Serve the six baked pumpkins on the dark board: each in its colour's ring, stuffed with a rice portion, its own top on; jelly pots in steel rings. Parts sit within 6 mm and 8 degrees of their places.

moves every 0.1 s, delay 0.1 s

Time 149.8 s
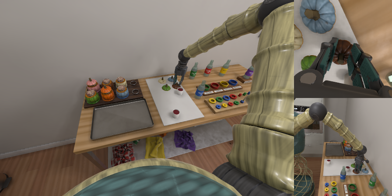C546 R567645438500600500585500448018e600512351 E484545

hold
hold
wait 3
R499493500
R498486499
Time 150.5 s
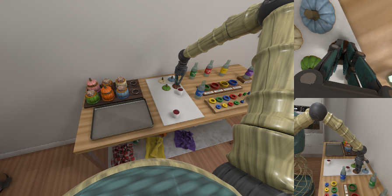C546 R567645438500600500585500448012e600511350 E484545

R493477499e501489493
R486472498e497487493
R471473498e486485496
R457477497e476486500
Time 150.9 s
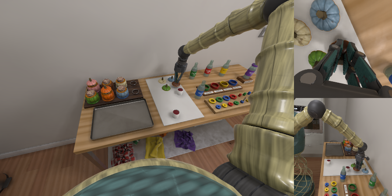C546 R563635438500600500585501448012e597506348 E484545

R448483497e469488504
R447488496e467491506
R447491496e467493507
R446492497e466495507
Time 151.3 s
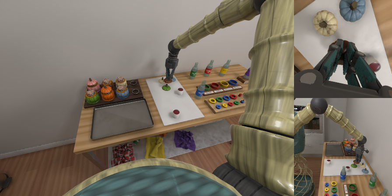C546 R541628437500600500585500448012e583501350 E484545

R444492497e465496506
R444491496e465497505
R445491496e465498505
R446491497e465499505
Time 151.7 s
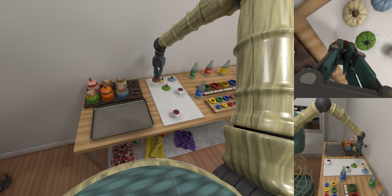C546 R517625436500600500585500448012e568499352 E484545

R446492497e465500504
R446492496e464501503
R445491497500500500500e464502503
R445491496e464503503
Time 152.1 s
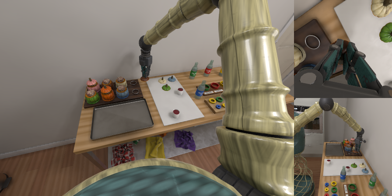C546 R494621435500600500585500448012e552499353 E484545

R446492497
R446492497
R446491496
R446492496e465509500
